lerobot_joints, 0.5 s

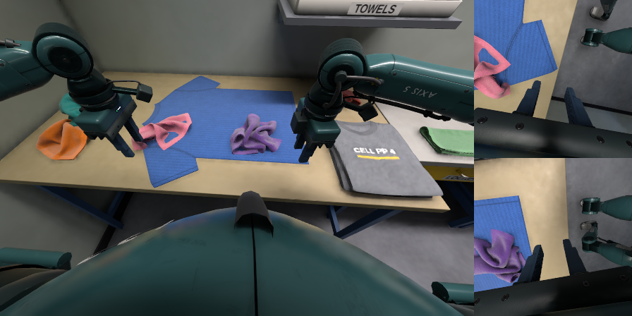R joints 89 42 -84 116 -89 96 -22, 394 -139 975, 0 -1 -100, -99 -12 0, 34. L joints 88 69 -79 123 94 -98 -36, 371 284 993, 0 0 -100, -100 0 0, 41. Torso joints 384. Base. Head 4 52. Camera 105 6 1305, 61 4 -79, 7 -100 0
{"right_j1.pos": 88.8, "right_j2.pos": 41.6, "right_j3.pos": -83.9, "right_j4.pos": 116.2, "right_j5.pos": -88.6, "right_j6.pos": 95.6, "right_j7.pos": -22.4, "right_grip.pos": 31, "left_j1.pos": 88.2, "left_j2.pos": 69.2, "left_j3.pos": -79.3, "left_j4.pos": 122.7, "left_j5.pos": 94.3, "left_j6.pos": -97.7, "left_j7.pos": -36.2, "left_grip.pos": 37, "t1.pos": 383.8, "forward.pos": 0.0, "left.pos": 0.0, "turn_left.pos": 0.0, "pan.pos": 4.0, "tilt.pos": 52.0}

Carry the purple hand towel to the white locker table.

{"right_j1.pos": 85.2, "right_j2.pos": 29.3, "right_j3.pos": -86.7, "right_j4.pos": 100.4, "right_j5.pos": -94.2, "right_j6.pos": 91.6, "right_j7.pos": -20.3, "right_grip.pos": 28, "left_j1.pos": 88.2, "left_j2.pos": 69.2, "left_j3.pos": -79.3, "left_j4.pos": 122.7, "left_j5.pos": 94.4, "left_j6.pos": -97.7, "left_j7.pos": -36.3, "left_grip.pos": 37, "t1.pos": 383.8, "forward.pos": -0.1, "left.pos": -0.1, "turn_left.pos": 0.0, "pan.pos": 3.9, "tilt.pos": 52.0}
